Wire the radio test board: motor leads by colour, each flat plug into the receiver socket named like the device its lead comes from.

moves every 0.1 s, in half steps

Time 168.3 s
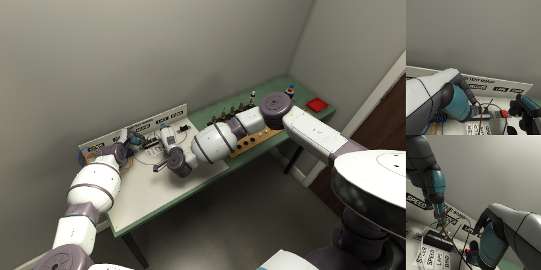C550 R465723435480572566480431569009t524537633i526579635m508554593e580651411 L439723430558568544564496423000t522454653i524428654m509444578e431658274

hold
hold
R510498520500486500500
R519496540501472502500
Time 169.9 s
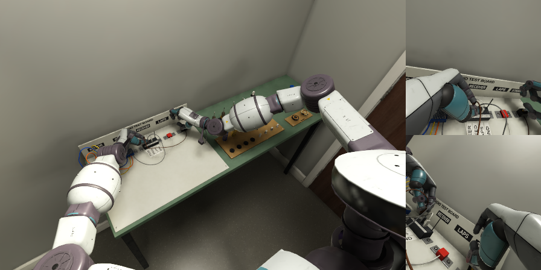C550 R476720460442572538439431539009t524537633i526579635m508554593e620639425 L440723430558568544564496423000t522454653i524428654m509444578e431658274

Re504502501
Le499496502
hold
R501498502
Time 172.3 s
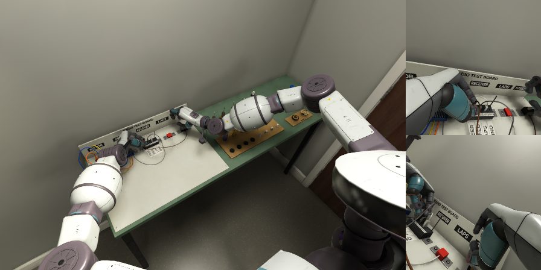C550 R476720461442572537439431539009t524537633i526579635m508554593e621639425 L439728431558569544564495423000t522454653i525430654m509444580e432660276

L500520500t504463483
L500524500
L500528500
L500532500
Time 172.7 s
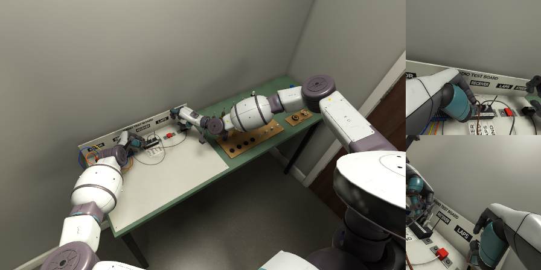C550 R476720460442572537439431539009t524537633i526579635m508554593e621639425 L439729431558568544564496423000t523454653i524430654m509444579e433661276

L499536498t504462482i507535482
L499540498
hold
hold
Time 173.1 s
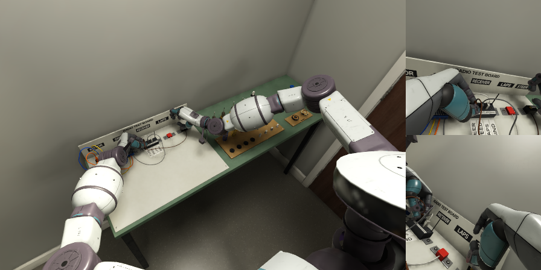C550 R476720460442572537439431539009t524537633i526579635m508554593e621639425 L438731431558568544564495423000t524454653i525430654m509444579e433663276

hold
hold
L501512502e499492504
L501502502t501471488i504526488m500500502
L501500502t499491497i501509497m500503506
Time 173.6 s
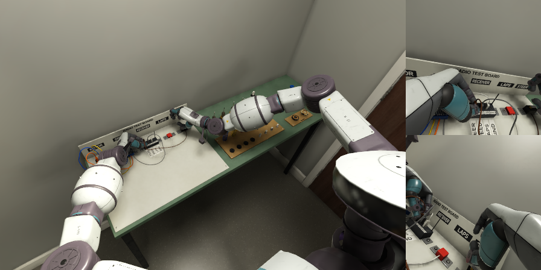C550 R476720461442572537439431539009t524537633i526579635m508554593e621639425 L438731431558569543564495423000t523454653i526429654m509444579e433662277

Lt498504500i498496500m500501511
L502496501t498506500i497494500m499499509
L502490501t498506500i498495500m499499508
L502486501i499496501m500501504
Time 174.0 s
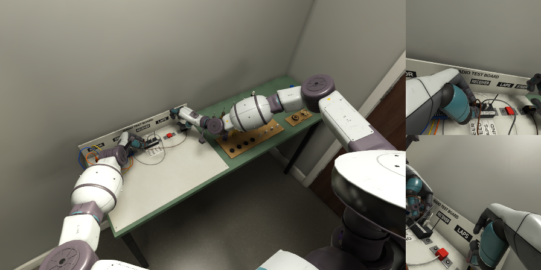C550 R476720461442572537439431539009t524537633i526579635m508554593e621639425 L439730431558569543564495423004t522459653i524424654m508445590e433661277

L502486499t500501501i500499501m500500502
L502492499i500501500m500500501
Lt500499500
hold
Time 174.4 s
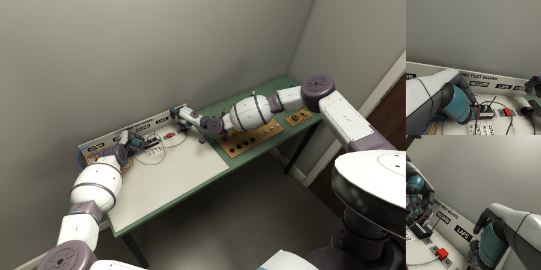C550 R476720461442572537439431539009t524537633i526579635m508554593e621639425 L439728431558569543564495423004t521460653i524424655m508446593e432659276

hold
Lt500498500i500501500
Lt500495500i500504500
hold
Lt500495500i501504500
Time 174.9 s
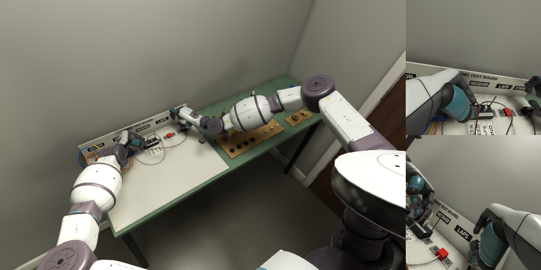C550 R476720461442572537439431539009t524537633i526579635m508554593e621639425 L439728431558569543564495423000t521456654i524427655m508446593e432660276

Lt500500499i500501500
Lt501494498i501506498m500500499
Lt501488496i502512496m500501496
Lt502484495i503515495
Lm500500496
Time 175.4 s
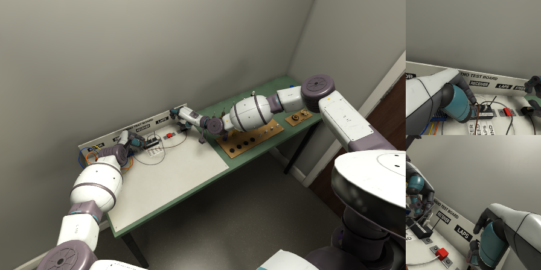C550 R476720461442572537439431539009t524537633i526579635m508554593e621639425 L439728431558569543564495423000t521455653i525429654m508446590e432660276

Li502514495m500500496
Lm500500496
Lm500500496
Lt502485495m500500496
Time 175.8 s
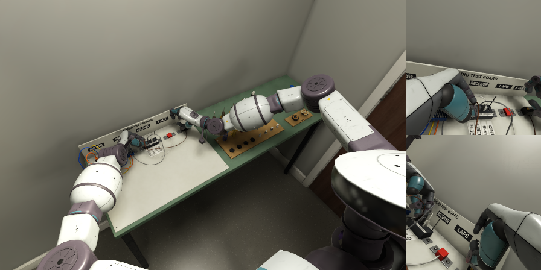C550 R476720461442572537439431539009t524537633i526579635m508554593e621639425 L439728431558569543564495423000t521454653i524429654m508446585e432660276

hold
Lm500500496
hold
hold
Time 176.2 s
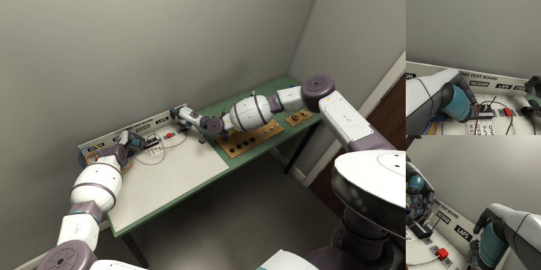C550 R476720461442572537439431539009t524537633i526579635m508554593e621639425 L439728431558569543564495423000t521454653i524429654m508446580e432660276

Lt503475490i504524490m500499499
Lt505464483i507535482
L500504500t505463482
L499510498i507536481m500499499
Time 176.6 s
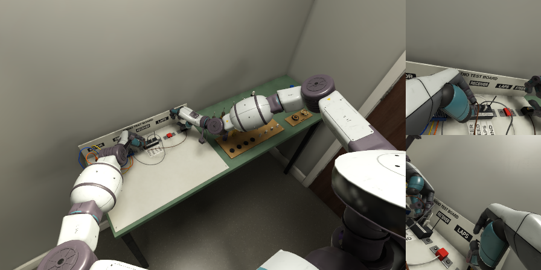C550 R476720461442572537439431539009t524537633i526579635m508554593e621639425 L439728431558569543564495423000t521453652i524429654m508445580e432660276

R500500500 L499514498
L499518498
L500520500
L498524501
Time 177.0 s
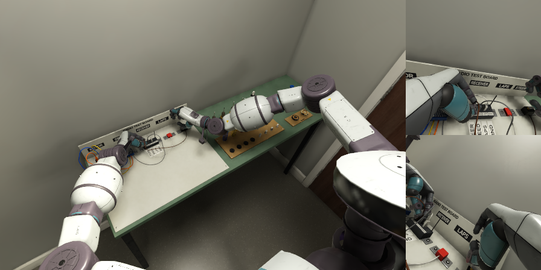C550 R476720460442572537439431539009t524537633i526579635m508554593e621639425 L439729431558569544564495423000t522453652i525429654m508444579e433661276

L500528500
L499530498
L499532498
L499534498
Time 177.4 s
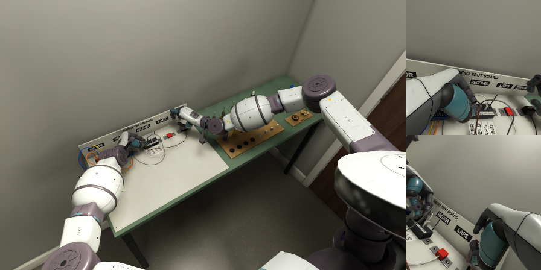C550 R476720460441572538439431539009t524537633i526579635m508554593e621639425 L439729431558568544564496423000t524453652i526429654m508444579e433662276

L498536499
hold
hold
L500524500
Lt503465484i506534483
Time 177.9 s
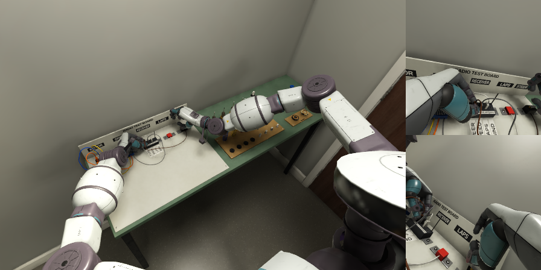C550 R476720460442572537439431539009t524537633i526579635m508554593e621639425 L439731431558568544564496423000t523453652i526429654m508444579e433663276

Lt502470487i504529486
Lt502473489i504526488
L500518500t501475490i504524490
L500510500t501477491i503522491
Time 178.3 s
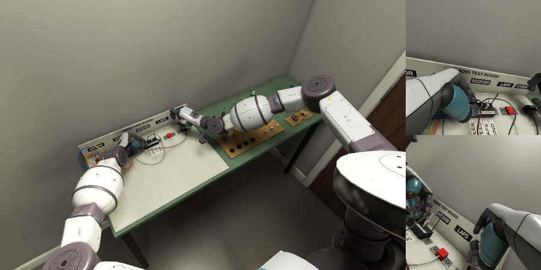C550 R476720460442572537439431539009t524537633i526579635m508554593e621639425 L439731431558569544564495423000t524453652i528429655m508444579e433663276

L501504502t501478492i502521491e497488503
L503498503t499479493i499521492
L502496501i501520492
L502496499t501480493i503519493
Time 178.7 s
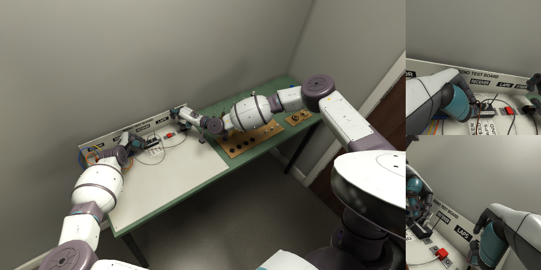C550 R476720461442572537439431539009t524537633i526579635m508554593e621639425 L439730431558569543564495423000t521453653i524429655m508444579e432661277

L500498500
hold
hold
Lt502483494i502517494m500500501
L500500500t501494497i501508497m500500502
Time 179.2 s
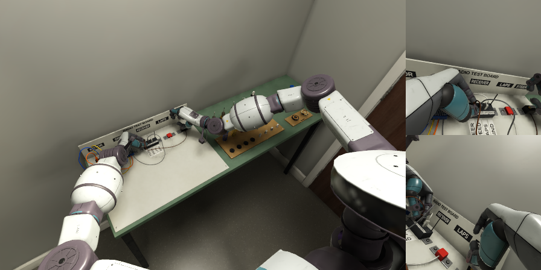C550 R476720461442572537439431539009t524537633i526579635m508554593e621639425 L439730431558569543564495423000t521454653i524428655m509444579e432660277

Lt501505500i500497500m500500507
Lt500509500i499493500m500501508
Lt500509501i499493500
L499500498m500500503
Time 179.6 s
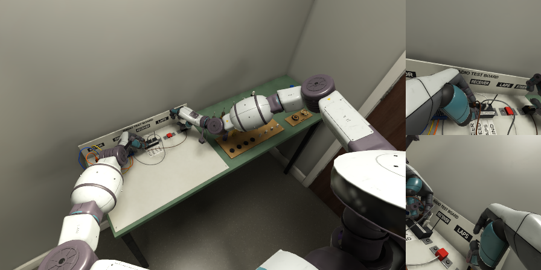C550 R476720461442572537439431539009t524537633i526579635m508554593e621639425 L439730431558569543564495423008t521462653i523422655m509445587e432660277

L495494495t500502500m500500503
L487486489
L477474483m500500503
L471468479i500501500m500500503
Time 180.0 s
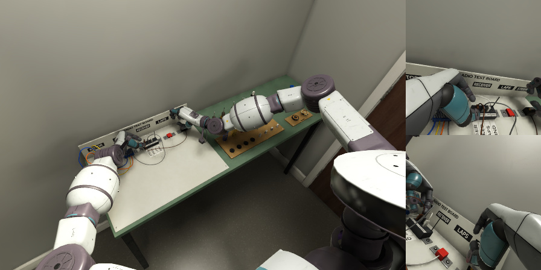C550 R476720461442572537439431539009t524537633i526579635m508554593e621639425 L435726428558569543564495423010t521463653i523421655m509445590e432659274

L473468478
L476472482m500500502
L484484488
L495494495
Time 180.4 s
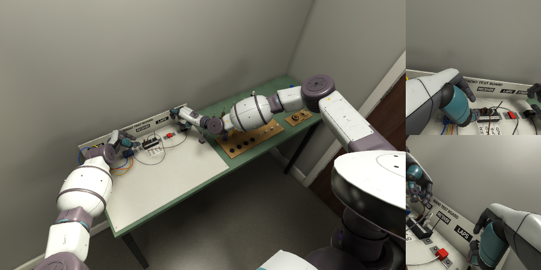C550 R476720461442572537439431539009t524537633i526579635m508554593e621639425 L431721425558569543564495423009t521463653i523422655m509445592e430658270

L500500500
hold
L500500500
hold
R502496499t500498500i499502500 L499498498t500503500i499497500
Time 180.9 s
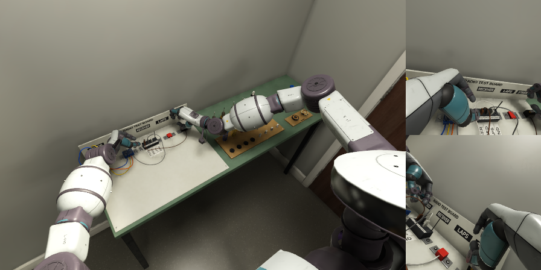C550 R476720461442572537439431539009t524537633i526579635m508554593e621639425 L431720425558569543564495423009t521463653i523422655m509445593e430658270

R511478493t500495500i499506500e511480501 L494478491502502506500t500506500i499494500e495478489
R522458488t500491501i499509500e524458504 L485454481501502512500t500509500i499490500
R533434483499502498500t500490502i499510500e532438504 L481430468503502520500t500509500i499491500
R542428480497504497500t500493500e549440503 L485424459502502522500
